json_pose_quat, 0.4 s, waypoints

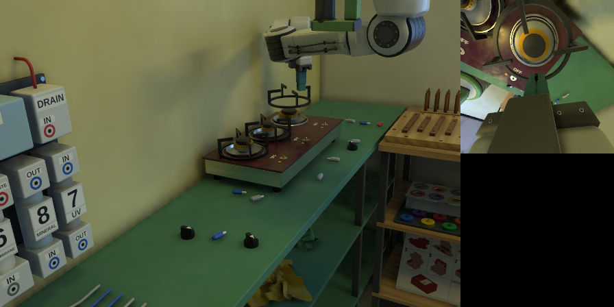R 763 -420 214, 0 0 -100, 70 -71 0, 5. Base. Camera 54 1236 658, 50 -79 -37, -86 -52 -6
{"arm": {"position": [0.763, -0.420, 0.214], "rotation": [0.000, -0.925, -0.381, 0.000], "gripper": 0.005}, "base": [0.000, 0.000, 0.000]}

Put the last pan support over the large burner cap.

{"arm": {"position": [0.763, -0.420, 0.192], "rotation": [0.001, -0.925, -0.381, -0.001], "gripper": 0.000}}
